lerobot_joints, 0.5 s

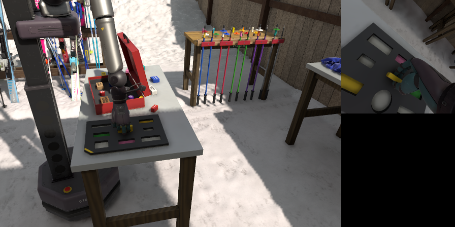R joints 62 83 -5 78 -30 8 66, 259 -454 817, 5 37 -93, -14 -92 -37, 12, tips 15 34 124, 24 60 125, 7 60 125, -10 40 63, -21 40 56. Torso joints 925. Base. Camera 83 -1382 1471, 34 78 -52, 92 -38 3
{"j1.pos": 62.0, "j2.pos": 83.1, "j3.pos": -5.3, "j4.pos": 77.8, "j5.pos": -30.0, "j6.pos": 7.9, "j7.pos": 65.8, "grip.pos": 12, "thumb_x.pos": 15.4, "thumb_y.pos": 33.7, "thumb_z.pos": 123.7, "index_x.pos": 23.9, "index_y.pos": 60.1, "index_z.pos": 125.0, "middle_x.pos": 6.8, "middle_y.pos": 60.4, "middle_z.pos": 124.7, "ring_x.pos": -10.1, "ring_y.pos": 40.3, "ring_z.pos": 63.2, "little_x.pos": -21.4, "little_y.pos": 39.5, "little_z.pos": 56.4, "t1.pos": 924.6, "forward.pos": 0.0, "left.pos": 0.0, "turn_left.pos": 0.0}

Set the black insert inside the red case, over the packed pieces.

{"j1.pos": 62.5, "j2.pos": 78.1, "j3.pos": -4.6, "j4.pos": 81.9, "j5.pos": -29.8, "j6.pos": 8.9, "j7.pos": 64.7, "grip.pos": 0, "thumb_x.pos": 17.1, "thumb_y.pos": 48.9, "thumb_z.pos": 119.1, "index_x.pos": 22.2, "index_y.pos": 51.6, "index_z.pos": 122.5, "middle_x.pos": 6.3, "middle_y.pos": 53.1, "middle_z.pos": 121.4, "ring_x.pos": -10.0, "ring_y.pos": 40.3, "ring_z.pos": 59.4, "little_x.pos": -21.0, "little_y.pos": 39.7, "little_z.pos": 53.8, "t1.pos": 924.7, "forward.pos": -0.2, "left.pos": 0.1, "turn_left.pos": 0.0}
